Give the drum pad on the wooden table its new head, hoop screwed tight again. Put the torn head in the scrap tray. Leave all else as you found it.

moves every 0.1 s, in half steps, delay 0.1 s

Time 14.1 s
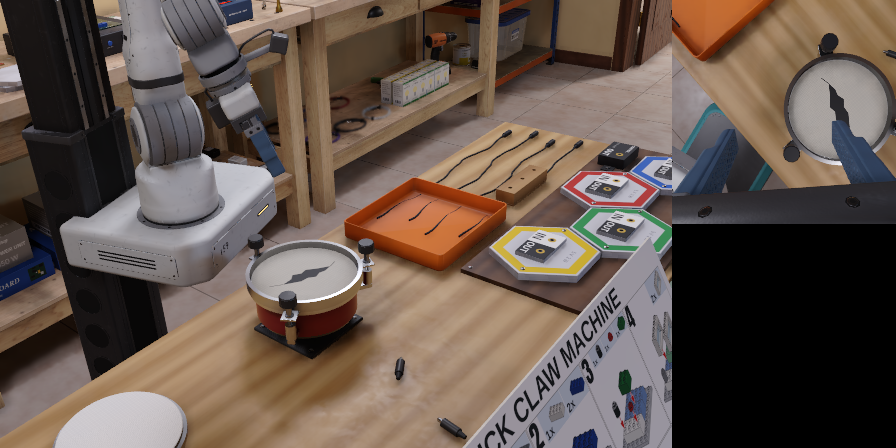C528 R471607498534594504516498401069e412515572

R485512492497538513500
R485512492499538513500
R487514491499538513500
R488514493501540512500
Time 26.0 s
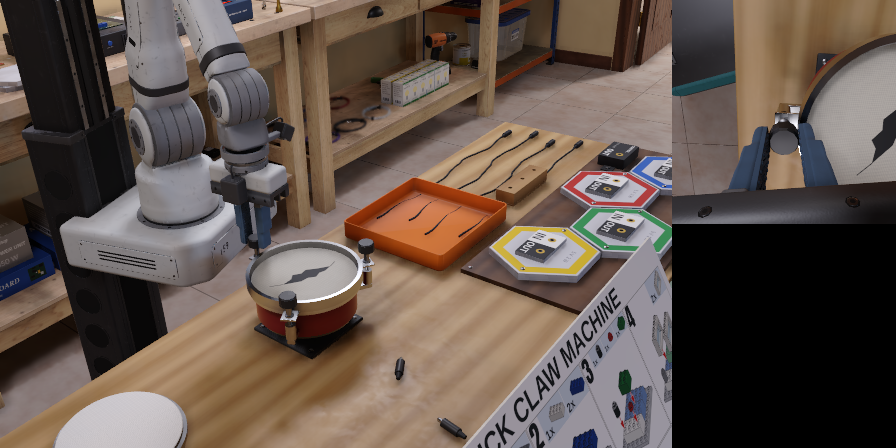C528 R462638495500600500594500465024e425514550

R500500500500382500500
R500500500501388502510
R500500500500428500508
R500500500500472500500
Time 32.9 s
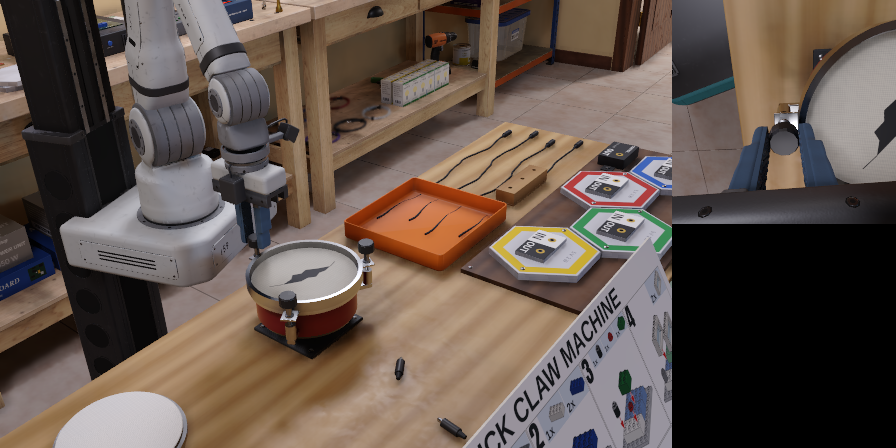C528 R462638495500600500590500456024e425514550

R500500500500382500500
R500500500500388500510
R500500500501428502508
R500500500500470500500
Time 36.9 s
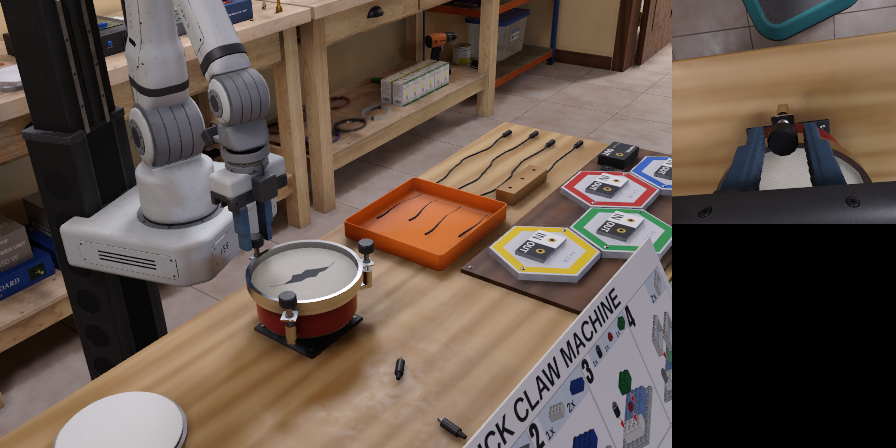C528 R462638495500600500568500573032e425514550

hold
hold
hold
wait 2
R501500502500454500500
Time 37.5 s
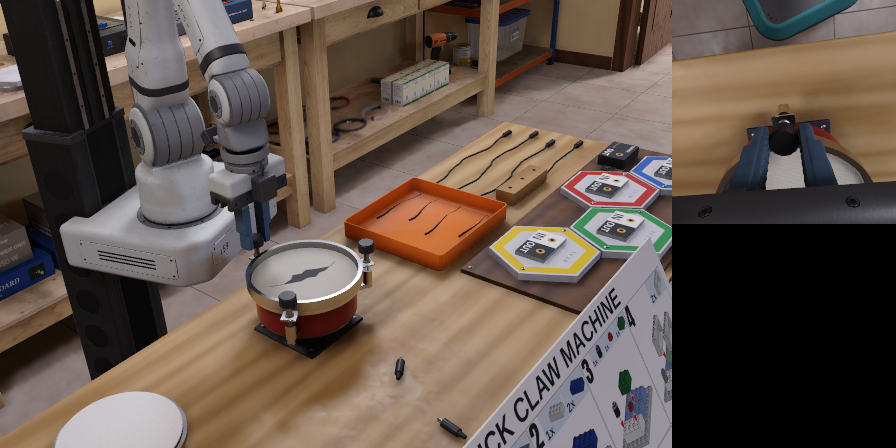C528 R462638495500600500568500573024e425514550

R501500502500408500500
R501498502500384500500
R501498502500382500500
R501498502500380500500
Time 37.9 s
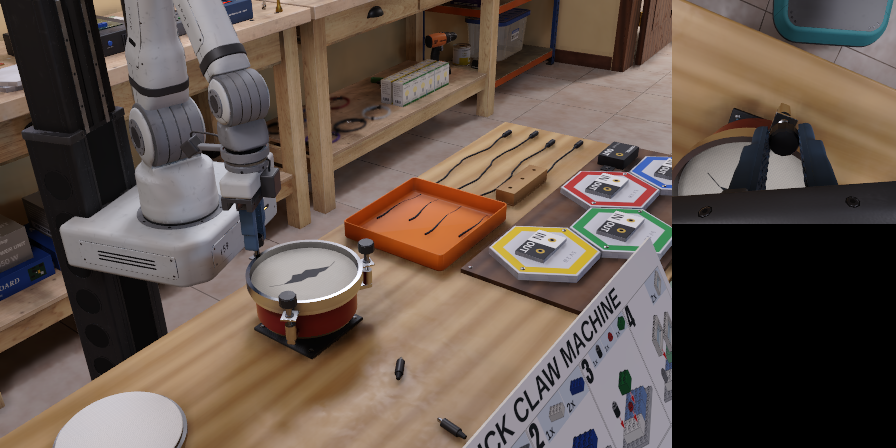C528 R462638495500600500503500600024e425514550

R501498502500380500500
R501498502502380499500
R501498502502382499500
R501498502502382499500
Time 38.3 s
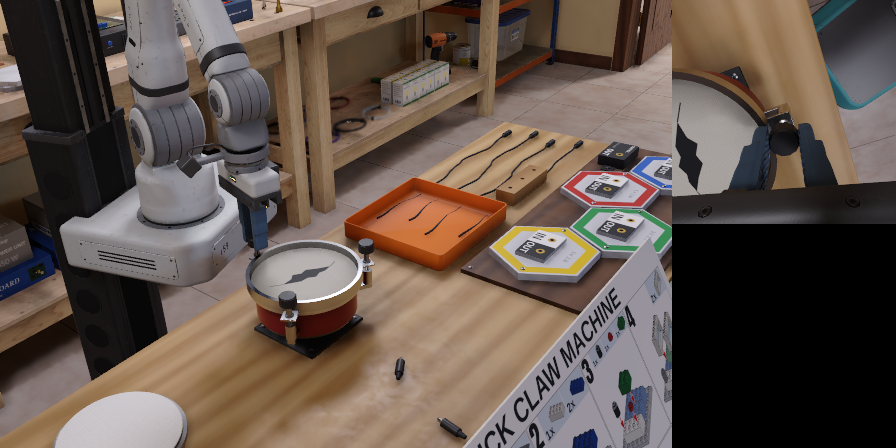C528 R462638495500600500428500569024e425514550

R501498502500380500500
R501498502502380499500
R501498502502382501500
R501498502501382502500
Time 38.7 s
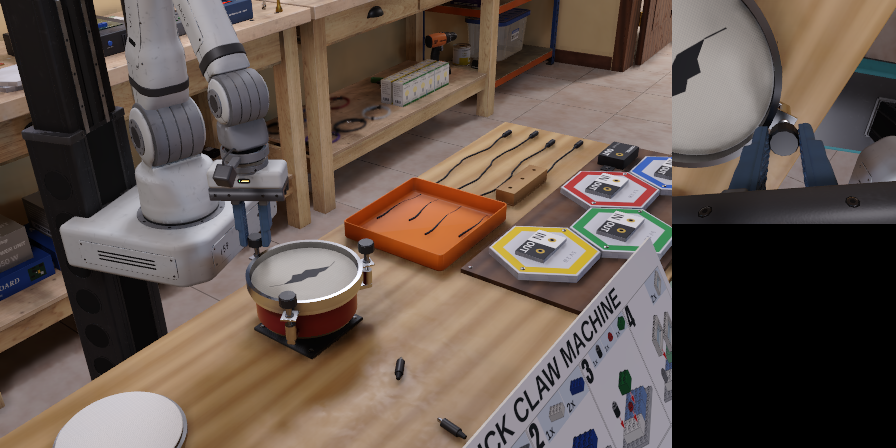C528 R462638495500600500400500493024e425514550

R501498502500382500500
R501498502501382502500
R501498502501382502500
R501498502502382501500
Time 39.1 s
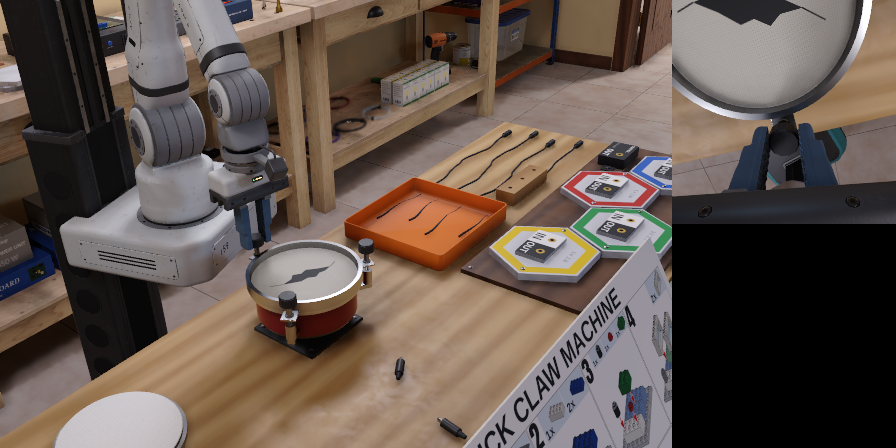C528 R462638495500600500439500421024e425514550

R501498502500384500500
R499498502500384500500
R501498502500382500500
R501498502501382502500
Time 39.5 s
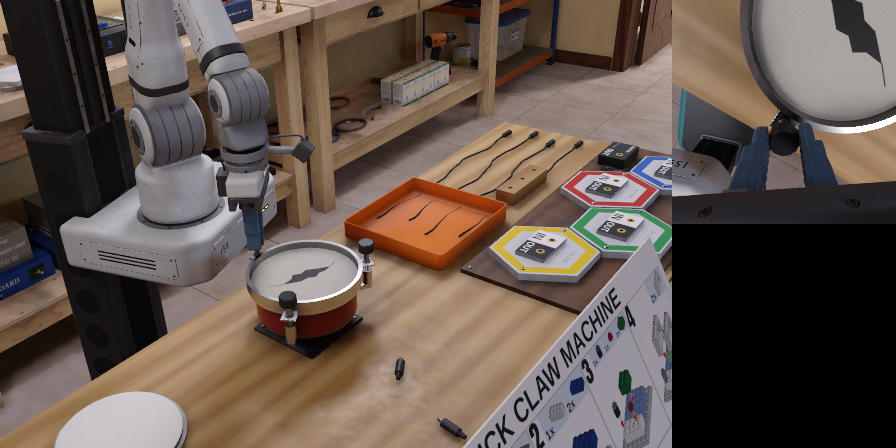C528 R462638495500600499517499401024e425514550

R501498502501382502500
R501498502500382500500
R501498502502382499500
R501498502502382501500
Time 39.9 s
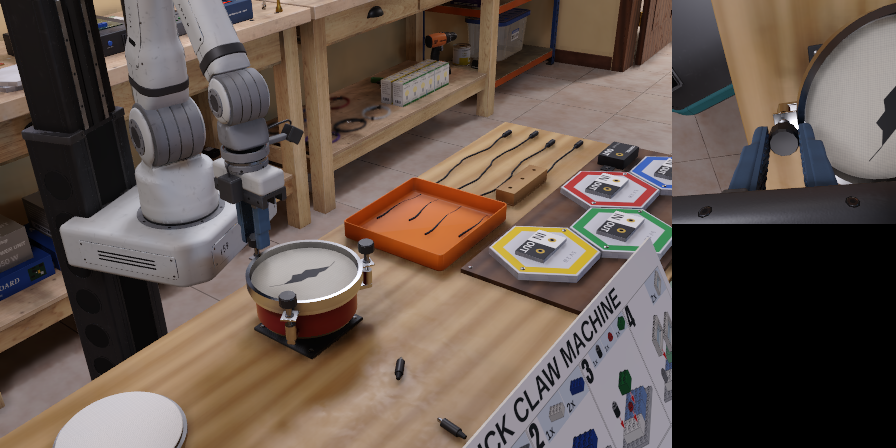C528 R462638495500600499584500446024e425514550

R501498502502382501500
R501498502500382500500
R500498500500390500510
R500498500501430502508
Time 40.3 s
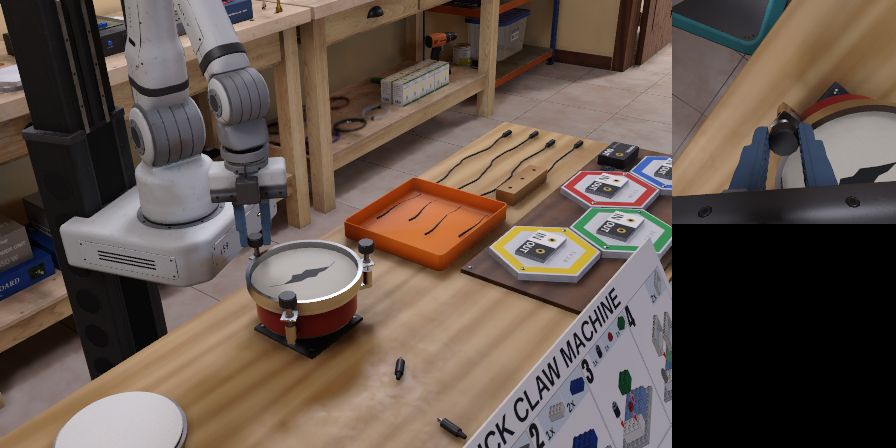C528 R462638495500600499597500525027e425514550

R500498500502472501500
hold
R500500500500508500500
R500500500498546501500
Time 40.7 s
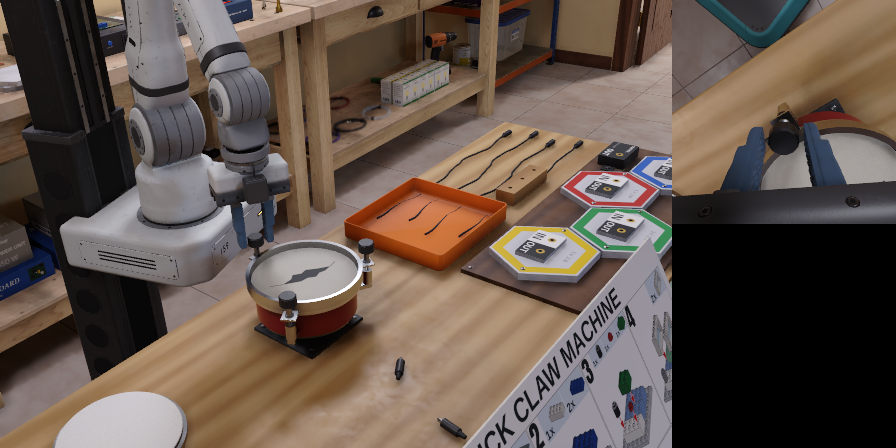C528 R462638495499600500594501535032e425514550

R500500500498588501500
R500500500499614498500
R500500500499618498500
R500500500500618500500
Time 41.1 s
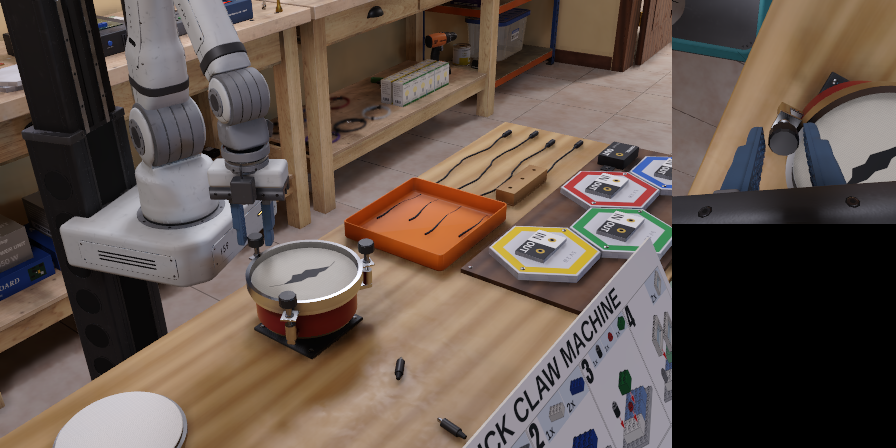C528 R462638495500600500594500466032e425514550

R500500500500618500500
R500500500500618500500
R500498500500618500500
R500498500500618500500
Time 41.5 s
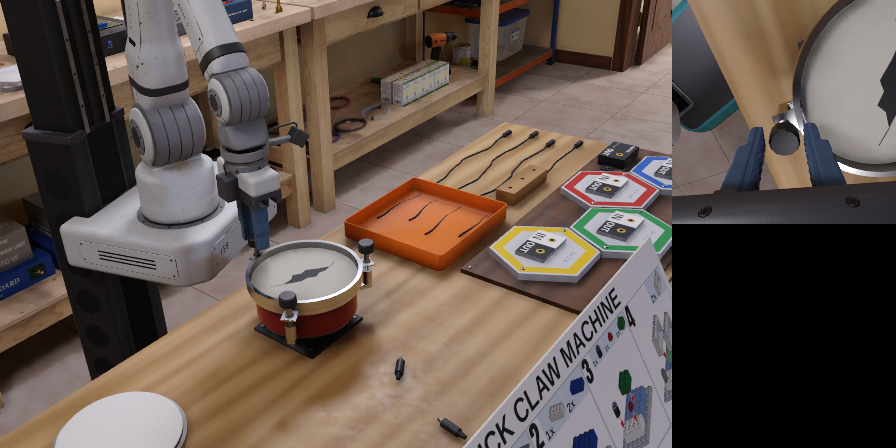C528 R462638495500600500538500407032e425514550

R500500500500618500500
R500500500500618500500
R500500500500618500500
R500500500500618500500
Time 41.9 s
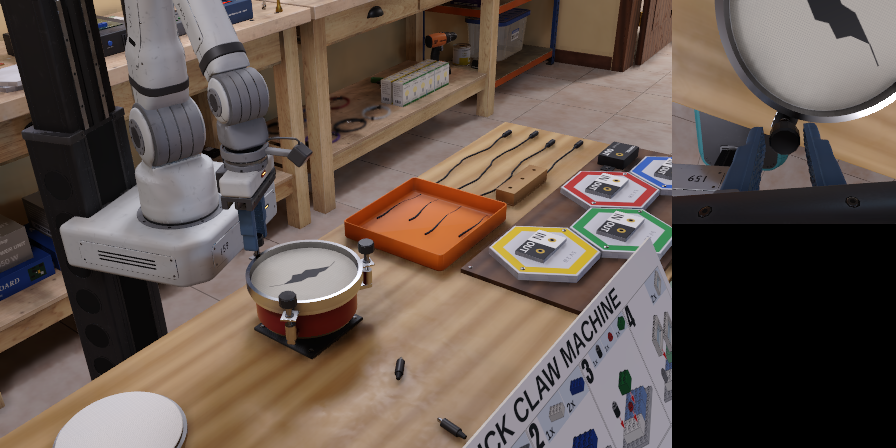C528 R462638495500600500456500410032e425514550

R500500500500618500500
R500500500500618500500
R500500500500618500500
R501500502500618500500
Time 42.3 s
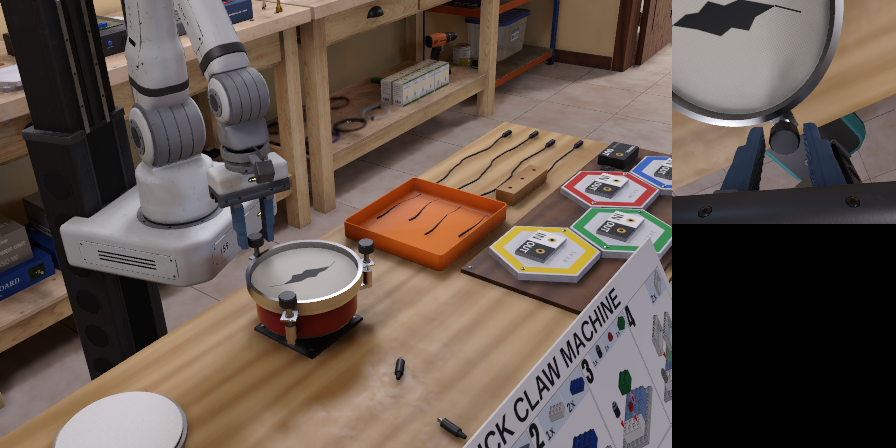C528 R462638495500600500404500472032e425514550

R500500500500618500500
R500500500500616500500
R500500500500616500500
R500498500500618500500
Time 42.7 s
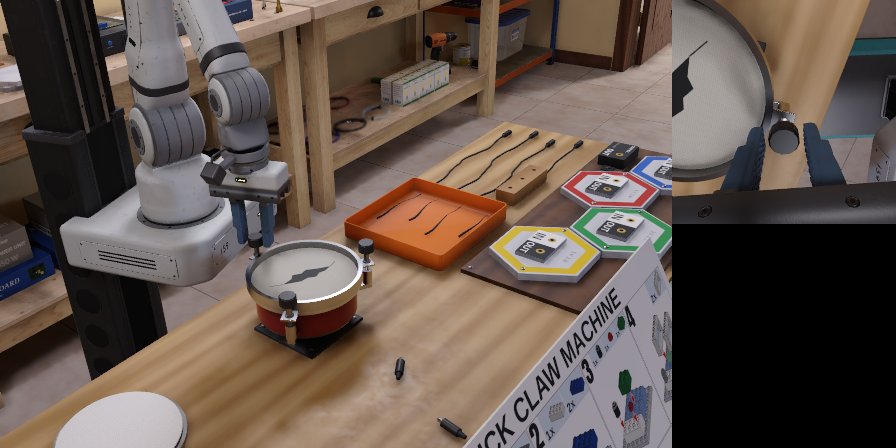C528 R462638495500600500415500552032e425514550

R500498500500618500500
R500500500498618501500
R500500500498618501500
R500500500500618500500
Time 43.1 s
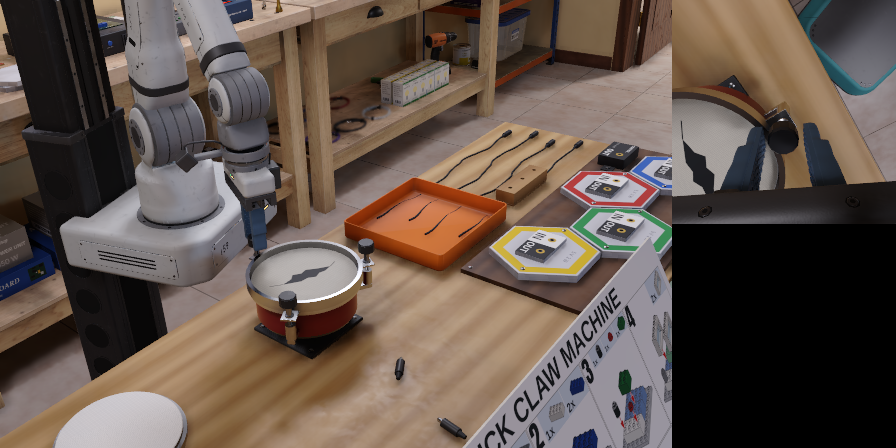C528 R462638495500600500482500598032e425514550

R500500500500618500500
R500500500500618500500
R500500500498610501500
R500500500500572500500
